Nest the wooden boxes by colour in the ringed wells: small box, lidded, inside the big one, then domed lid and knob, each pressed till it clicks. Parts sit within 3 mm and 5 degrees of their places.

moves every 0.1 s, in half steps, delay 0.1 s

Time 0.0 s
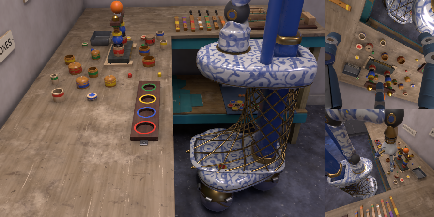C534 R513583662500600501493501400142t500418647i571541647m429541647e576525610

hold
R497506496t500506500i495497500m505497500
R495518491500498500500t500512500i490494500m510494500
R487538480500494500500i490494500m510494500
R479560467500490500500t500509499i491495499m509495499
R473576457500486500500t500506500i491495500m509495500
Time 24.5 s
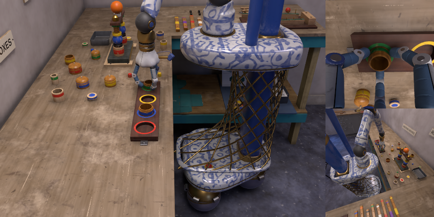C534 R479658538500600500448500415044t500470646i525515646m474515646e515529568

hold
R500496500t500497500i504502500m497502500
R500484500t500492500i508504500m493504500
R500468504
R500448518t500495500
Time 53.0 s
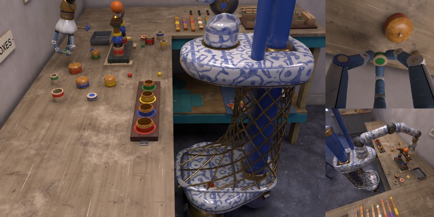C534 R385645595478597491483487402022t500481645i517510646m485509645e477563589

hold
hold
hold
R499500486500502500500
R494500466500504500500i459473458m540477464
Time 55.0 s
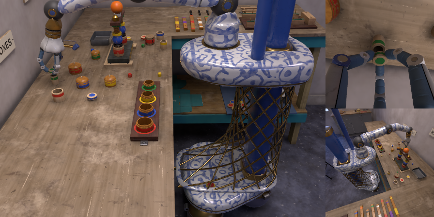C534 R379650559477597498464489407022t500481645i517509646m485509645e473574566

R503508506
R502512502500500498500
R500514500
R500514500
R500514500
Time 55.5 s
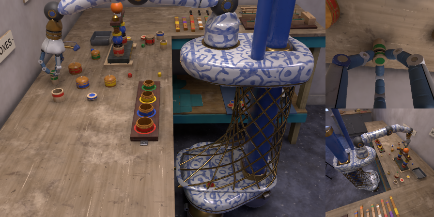C534 R379653560479598496464489408022t500481645i517509646m485509645e472577568

R500514500
R498516500t501528483i465478471m531481477
R498520500t501531480i462476466m534479472
R498522500t501534476i459475460m537477466
R498524500t501535475i458474458m539476464
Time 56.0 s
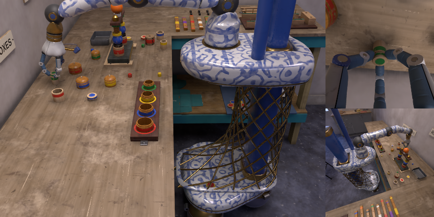C534 R379655560479598496464488408022t500481645i517509645m484509645e472579568

Rt500534476i458476460m540476460
R498522500
R498512500
R500500500
R500490500
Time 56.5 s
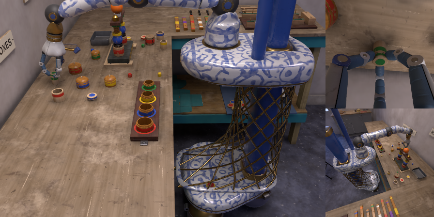C534 R379655560479598496464489407021t500482644i516510645m484509645e472579568

R500482500
R500484500
R500494500
hold
hold
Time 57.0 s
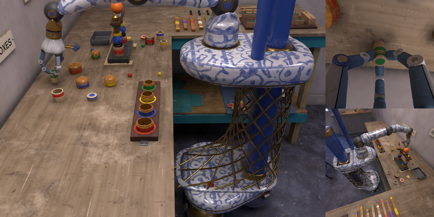C534 R379652560479598496464489408021t500482644i516510645m484509645e472577568

R506486499
R516472496
R541460492500502500500
R569454487500504498500
R589458483500504498500
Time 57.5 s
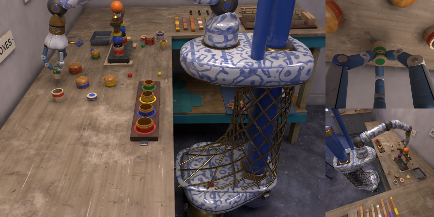C534 R388645558479598496462488408021t500482644i516510645m484509645e478557566

R598466480500504498500
R602474479500506496500
R602480479500506496500
R602484479500504496500e562432481
R602486479502504496500
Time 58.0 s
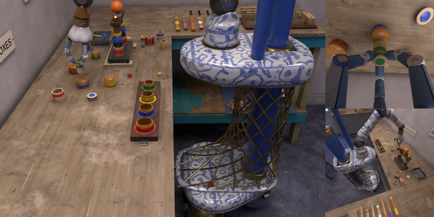C534 R416638552479598496459488410021t500482644i516510645m484509645e496531562

R602488479502506496500
R602492479500506496500
R602494479500506496500
R602496477
R602498477500504496500
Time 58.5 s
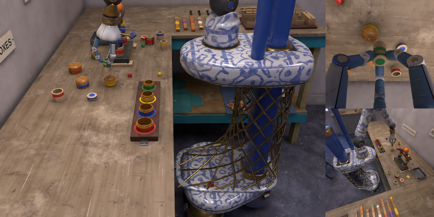C534 R441635547480598497454488412021t500482644i516510645m484509645e511519560

R602500479499506494500
R600504479502506496500
R598508480502506496500m541477461
R592512480
R581516483500504496500
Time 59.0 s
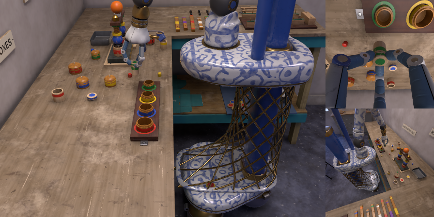C534 R469636541482598498450490414021t500482644i516510645m484509645e527512559

R553518488
R528518495
R510512499
hold
hold
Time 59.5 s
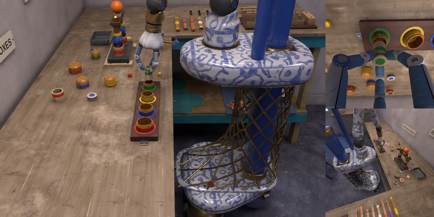C534 R480641538483599498448490415021t500482644i516510645m484509645e531511558

R500506498
R498514498
R498518498
R500520500
R500524500
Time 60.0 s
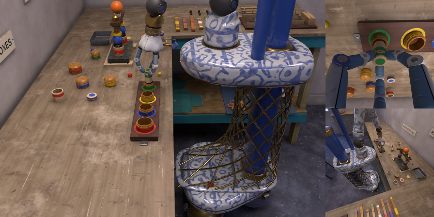C534 R479644538484599498448490415021t500482644i516510645m484509645e528512555

R500528500
R500526500
R500520500
R502514500
R500508500
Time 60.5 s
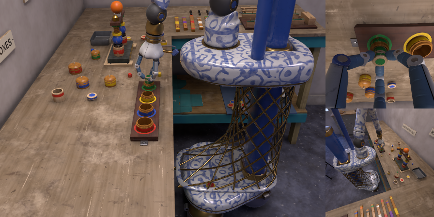C534 R479651538484599498448490415021t500482644i516510645m484509645e523515552

hold
hold
hold
Rt500519490i475484484m525486484
Rt500501500i499500500m501500500
Rt500499500i500501500m499500500
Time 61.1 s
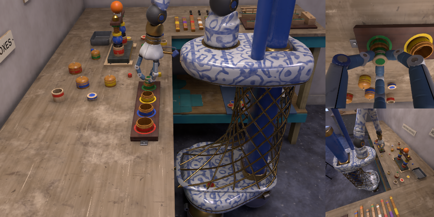C534 R479651538484599498448490415023t500481645i517511646m484510646e522515552

Rt500499500i500501500m499501500
R500502500t500499499i501500499m499500499
Rt500498499i501500499m499501499
Rt500494500i505502500m494503500
Rt500491502i507503501m493504501
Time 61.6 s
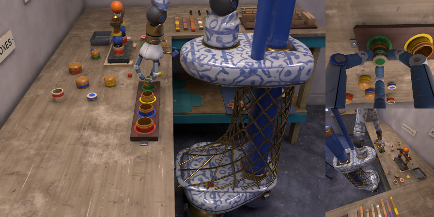C534 R479651538484599498448490415030t500477645i520512646m480511645e522516552

Rt500494502i505502501m495503501
Rt500498501
R500492500t500498500i503502500m497502500
R500478500t500498500
R500452502
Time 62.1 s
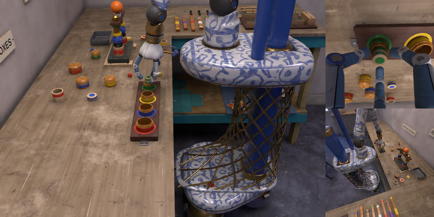C534 R479649538484599498448490415044t500470646i526515646m474515646e524514553

R500424504
R498412518t500499500i501500500
R494412541500500498500
R491426563
R491442583502500496500
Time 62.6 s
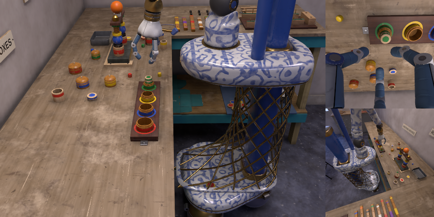C534 R479627546484599498448490415047t500469646i527516646m473516646e541507568

R496460597502500496500
R501476602
R503488604502500496500
R507496606
R507502608502500496500
